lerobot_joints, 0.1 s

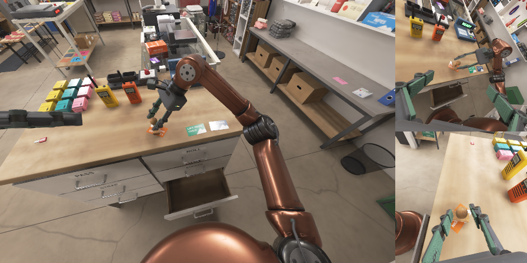R joints 101 40 -38 74 -81 90 -51, 668 71 688, 6 61 -79, 93 24 26, 50. L joints 102 91 -28 95 -57 90 26, 535 227 878, 45 -60 -66, -48 -79 39, 138. Torso joints 154. Camera 268 -17 1107, 58 -14 -80, -24 -97 0
{"right_j1.pos": 101.2, "right_j2.pos": 39.6, "right_j3.pos": -37.6, "right_j4.pos": 73.8, "right_j5.pos": -81.1, "right_j6.pos": 90.1, "right_j7.pos": -50.6, "right_grip.pos": 36, "left_j1.pos": 101.9, "left_j2.pos": 91.4, "left_j3.pos": -28.4, "left_j4.pos": 94.8, "left_j5.pos": -56.5, "left_j6.pos": 89.7, "left_j7.pos": 26.2, "left_grip.pos": 100, "t1.pos": 154.5}

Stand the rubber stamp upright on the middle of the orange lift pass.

{"right_j1.pos": 102.7, "right_j2.pos": 41.3, "right_j3.pos": -36.5, "right_j4.pos": 72.9, "right_j5.pos": -79.5, "right_j6.pos": 92.4, "right_j7.pos": -51.1, "right_grip.pos": 48, "left_j1.pos": 101.9, "left_j2.pos": 91.4, "left_j3.pos": -28.4, "left_j4.pos": 94.8, "left_j5.pos": -56.5, "left_j6.pos": 89.7, "left_j7.pos": 26.2, "left_grip.pos": 100, "t1.pos": 154.5}
